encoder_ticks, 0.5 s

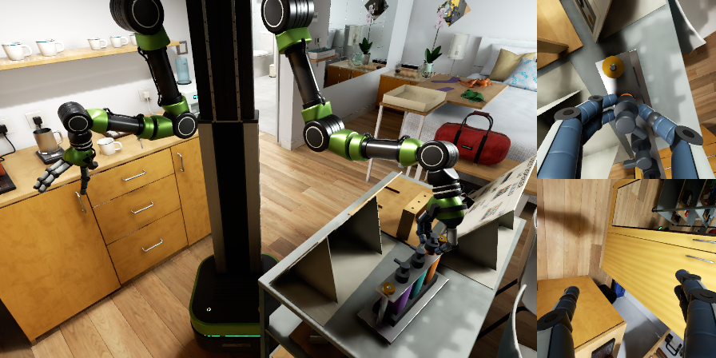R joints 47 -18 132 -12 -112 -21, 302 -482 198, 45 -45 -77, 74 -29 61, 126, tips 0 -75 146, 12 74 147, -12 74 147. L joints 43 22 83 18 -69 151, 524 590 164, -1 0 -100, 96 26 -1, 27, tips 0 23 145, 12 -21 147, -12 -21 146. Torso joints 813. Base. Camera 1130 156 744, -85 1 -53, 1 100 0
2580,1846,3551,1907,771,1811,126,0,-75,146,12,74,147,-12,74,147,2537,2293,2991,2257,1261,3769,27,0,23,145,12,-21,147,-12,-21,146,813,0,0,2048

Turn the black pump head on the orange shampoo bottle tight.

2580,1846,3551,1907,772,1811,126,0,-75,146,12,74,147,-12,74,147,2577,2449,2738,2498,851,2965,8,0,17,143,12,-15,145,-12,-16,145,813,0,0,2048
